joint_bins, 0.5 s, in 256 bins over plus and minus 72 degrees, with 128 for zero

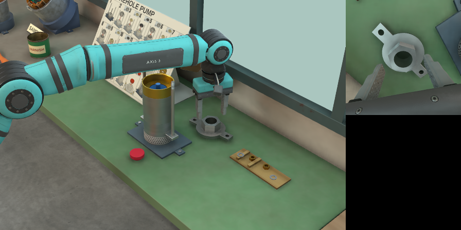R joints 15 37 56 0 86 -86, 978 -243 871, 0 0 -100, -95 31 0, 68. Camera 85 -1229 1779, 50 66 -57, 80 -60 0

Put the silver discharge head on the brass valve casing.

128 128 130 128 126 128 159
